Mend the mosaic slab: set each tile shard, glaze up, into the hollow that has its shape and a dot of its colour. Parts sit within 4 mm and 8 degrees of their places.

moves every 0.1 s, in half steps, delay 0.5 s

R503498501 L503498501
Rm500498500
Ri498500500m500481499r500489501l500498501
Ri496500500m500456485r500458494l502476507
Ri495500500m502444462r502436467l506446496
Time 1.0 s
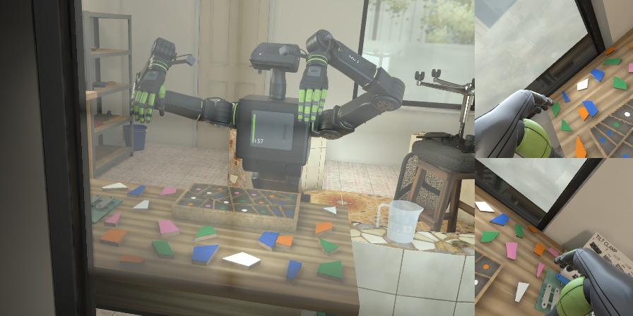C517 R439570592500600499474499403096t515488623i521606624m504606625r487607622l472604602e416567671 L551559562500600499525501597096t515512623i521394624m504394625r487393622l472396602e623547604

Ri496500500m502457456r503447447l507438468
Rm502480467r502475452l504460454
hold
Rm500498493l501500485
Rt500501501i500498501m500500495r500500497l501500494
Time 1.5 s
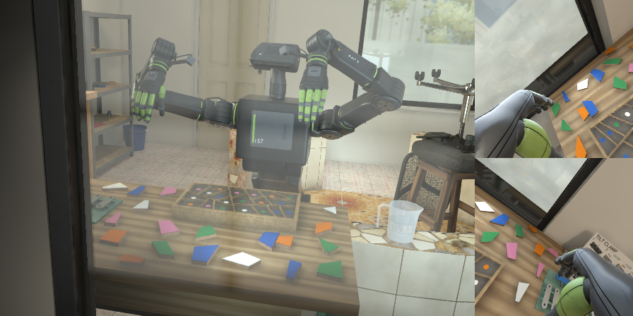C517 R439570592500600500474500403087t515488623i518605624m504574619r487580621l473591608e416567671 L551559562500600500525500597096t515512623i521394624m504394625r487393622l472396602e623547604

R499504496500506500500t500512501i500483501l501500496
R493516488500516500500i500484501
R484536470499532498500t500514501i500487500
R474556454496550495500i500489500
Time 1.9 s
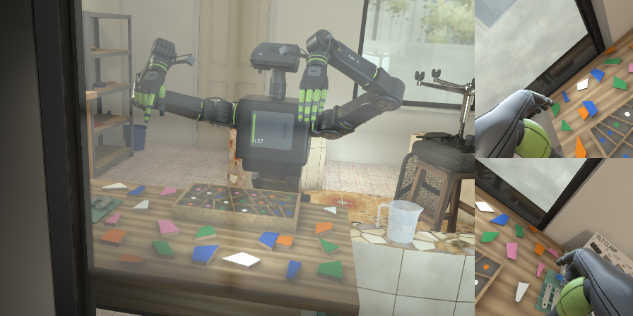C517 R439570592500600500474500403071t515488623i515605624m506543578r490540568l478539564e416567671 L551559562500600500525501597096t515512623i521394624m504394625r487393622l472396602e623547604

R467574442492564490500t500505498i500487500
R463584437489570489500t500509499i500487500
R462590435487574488500t500511500i500495500
R465590436483574489500t500512500i500497500
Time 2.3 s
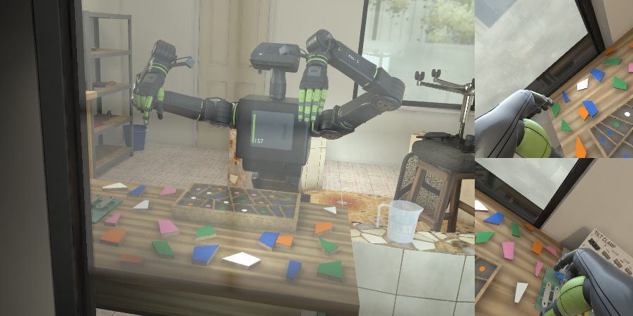C517 R437573590500600500466500406053t515498626i515590625m506543574r490540566l479539560e416567670 L551559562500600500525501597096t515512623i521394624m504394625r487393622l472396602e623547604

R465590438482572492500t500504500i500495499
R467590442483568494500t501517498i502479496m500500498r500501498l500500498
R469588443486564497500t500503500i500499500m500500501r500500501l501500500
R473588446491562499500t500503500i499500500m500500501r500500501
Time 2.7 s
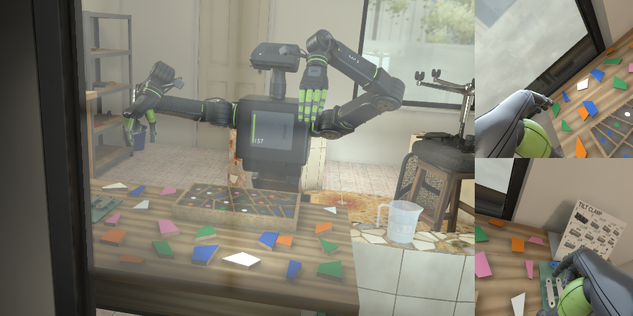C517 R430589577506600493427500432036t515508624i515576625m506543574r490540566l479539560e418571664 L551559562500600500525501597096t515512623i521394624m504394625r487393622l472396602e623547604

R478580455494552502500t499496501i498511502l500500501
R485568467499538503500
R490552480498524501500
R496534491498514501500
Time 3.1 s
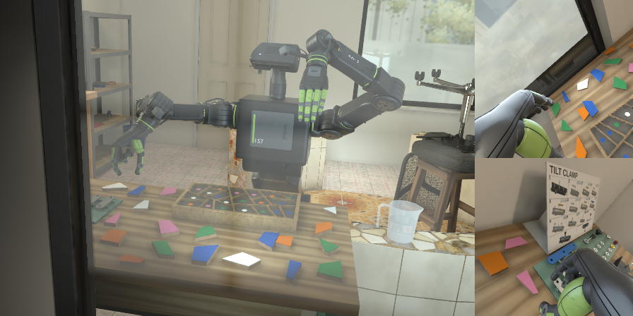C517 R423607564506598479404500472024t515517624i516569624m506543574r490540565l479539559e422579653 L551559562500600500525501597096t515512623i521394624m504394625r487393622l472396602e623547604

R499518498
R500504500
hold
hold
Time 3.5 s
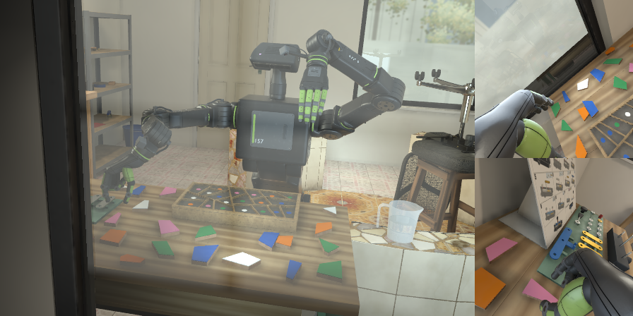C517 R417626553497597475401500512023t515520624i515573625m506543574r490540566l478539560e432585640 L551559562500600500525500597096t515512623i521394624m504394625r487393622l472396602e623547604

hold
hold
hold
R503494503
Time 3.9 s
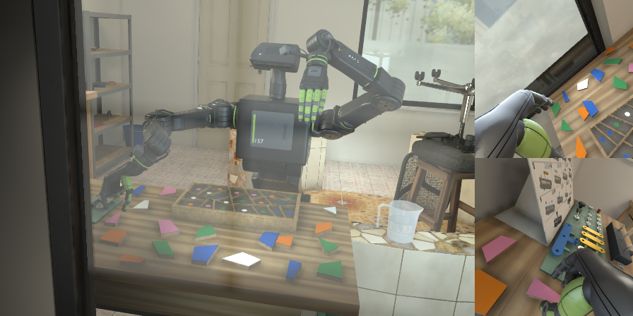C517 R417630552495597474401499516024t515519625i515574625m506543574r490540566l478539560e435588637 L551559562500600500525501597096t515512623i521394624m504394625r487393622l472396602e623547604

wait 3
R499508503
R496518501
R496522500
R497518499
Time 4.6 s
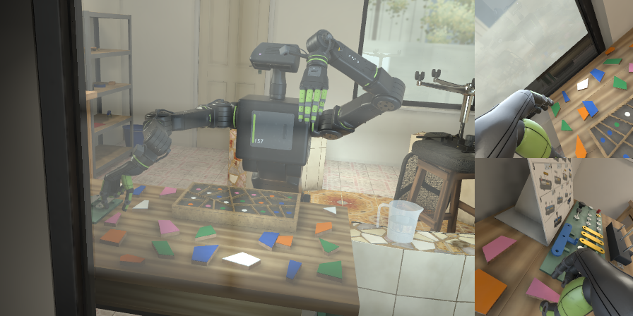C517 R417630552495597474401499515024t515519625i515574625m506543574r490540566l478539560e435588637 L551559562500600500525500597096t515512623i521394624m504394625r487393622l472396602e623547604

hold
L501498504
hold
R501498504499502498500
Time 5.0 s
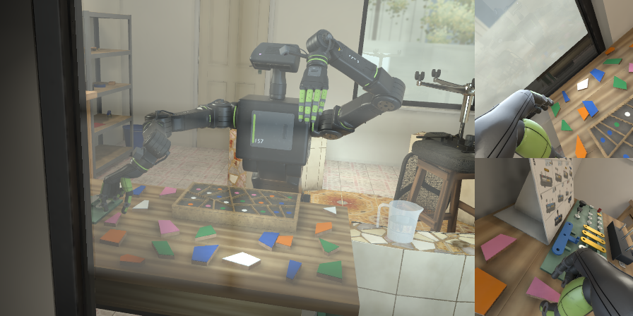C517 R416632552495597474401499515024t515519625i515574625m506543574r490540566l478539560e435588637 L551559562500600500525501597096t515512623i521394624m504394625r487393622l472396602e623547604

hold
R501500502500500500500t500507500i500495500
R501512502
R501524502500500500500i500494500
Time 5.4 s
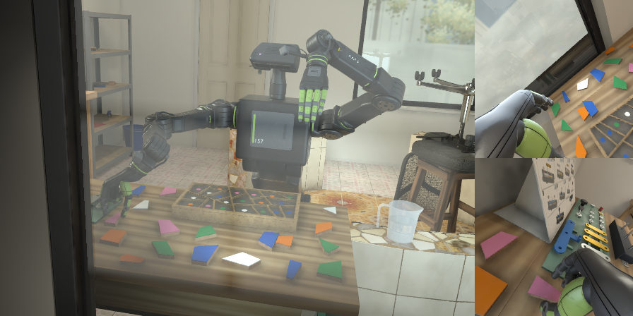C517 R416634552495597474401499515024t515519625i515574625m506543574r490540566l478539560e435590637 L551559562500600500525500597096t515512623i521394624m504394625r487393622l472396602e623547604

R501518502t500505500i500494500
Rt500505500i500494500
Ri500494500
Rt500500499i500498500
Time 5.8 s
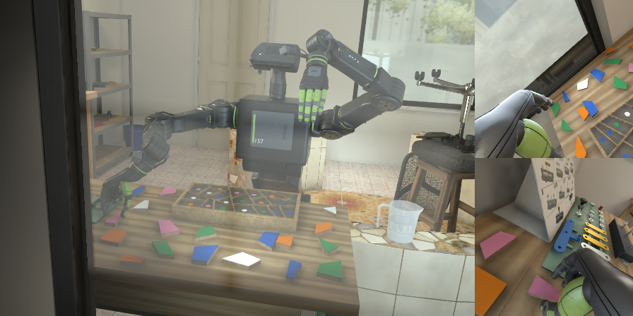C517 R416635552496597474401500516020t515522625i515572626m506543574r490540566l478539560e435590637 L551559562500600500525501597096t515512623i521394624m504394625r487393622l472396602e623547604

Rt501504498i501494498m500500499r500500499l501500499
Rt501509497i502491497m500500497r500500497l501500497
Rt501513497i502489496
Ri501490497m500500497r500500497
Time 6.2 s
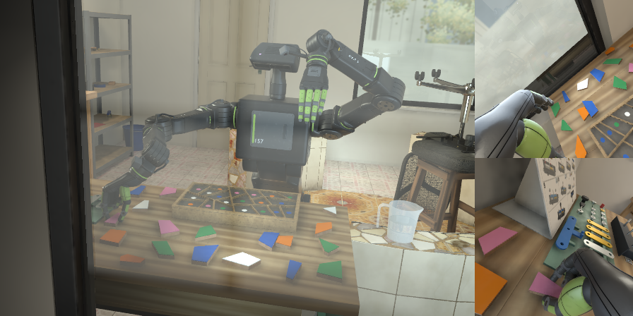C517 R416638552496597474401500516011t515528625i515566626m506543574r490540566l478539560e435591637 L551559562500600500525500597096t515512623i521394624m504394625r487393622l472396602e623547604

Rm500500497r500500497l501500497
R503494501t501511497m500500497
R505482502m500500497r500500497
R515466505m500500497r500501497l500500498
